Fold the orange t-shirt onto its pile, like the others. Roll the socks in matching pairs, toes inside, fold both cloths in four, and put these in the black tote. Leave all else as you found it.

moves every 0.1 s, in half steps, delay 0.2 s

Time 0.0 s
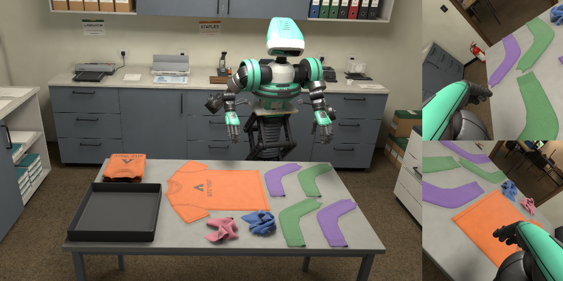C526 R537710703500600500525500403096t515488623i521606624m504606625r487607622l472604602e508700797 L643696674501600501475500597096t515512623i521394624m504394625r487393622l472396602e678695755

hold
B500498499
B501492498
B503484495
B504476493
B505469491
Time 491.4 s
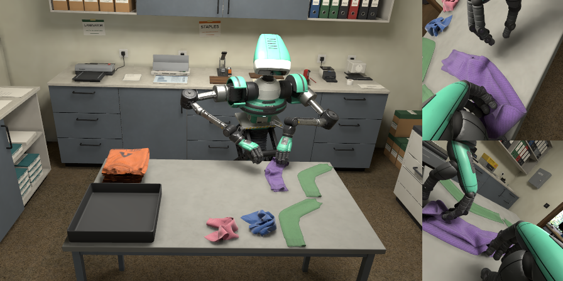C526 R567737682532593480577462449020t515529624i521565625m504565625r488565621l472568610e470676753 L604744700508599515545483588045t515483624i521423625m504423625r487422622l473421610e683704757

L501508506475500513500
L503508505475500513500r500499500l500499500
L503508505473500514500m500499500
L503508505475500513500
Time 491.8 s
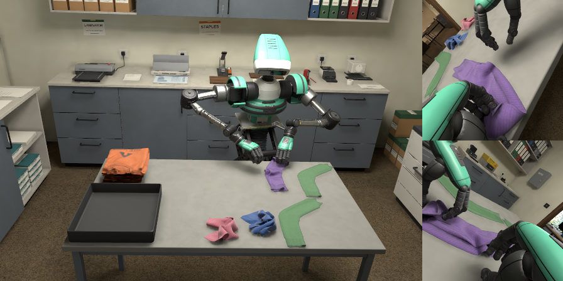C526 R567737682532593480577462449020t515529624i521565625m504565625r488565621l472568610e470676753 L604746701498600496546505589044t515483624i521424625m504424625r487423622l473421610e690708766

L502504503484500508500
hold
Lt501501500
L499504498
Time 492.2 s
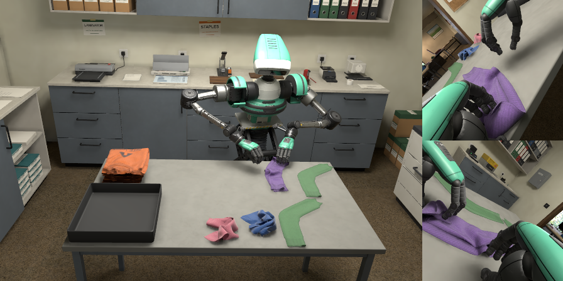C526 R567737682532593479577462449020t515529624i521565625m504565625r488565621l472568610e470676753 L605747701490598481545521587044t515483624i521424625m504423625r487423622l473421610e694712774

Lt501498500i500502500m500502500r500503500l500501500
L499504498t501496500m500501500r500506500l500506500
L497502495t501489499i500505499m500502500
L498502492t502479496i499510498m500505499r500504500l500505500
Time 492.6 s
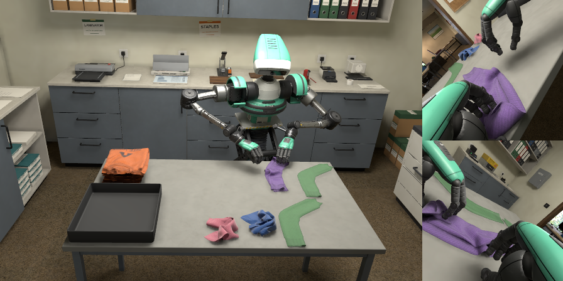C526 R567737682532593479577462449020t515529624i521565625m504565625r488565621l472568610e470676753 L605747701491598481545521587043t515483624i521425625m504424625r487425622l472422610e694712774

L498500492498500501500t503471492i499515497m500509498r500503500l500503500
L499498494t502475492i499515497m501509498r500504500l500504500
L498498497498500501500t501484494i500511497m501508498r500505500l500505500
L498498497498500501500t501491497i500509498m500507499r500506500l500507500
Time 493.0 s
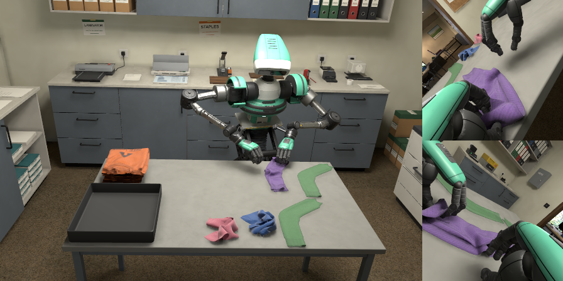C526 R567737682532593480577462449020t515529624i521565625m504565625r488565621l472568610e470676753 L604747700490598481545522587009t517458619i520437623m504431624r487430622l472428610e693712773

L497498495498500501500t501491497i500510498r500506500
L497498495498500501500m500505500r500505500l500505500
L497498495498500501500t501488496i500512497m500505500r500504500l500504500
L498498497497500502500m500505499r500503500l500504500
